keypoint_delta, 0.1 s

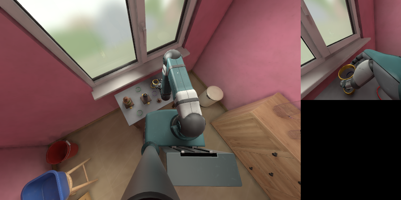R 59 878 533, -65 57 51, 62 0 79, 36, tips 16 11 124, 15 80 125, 6 44 65. Camera 1023, 0 93 36, 100 0 0

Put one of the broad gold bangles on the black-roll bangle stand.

R472493469502500496478500477t500507499i501494499m500500500
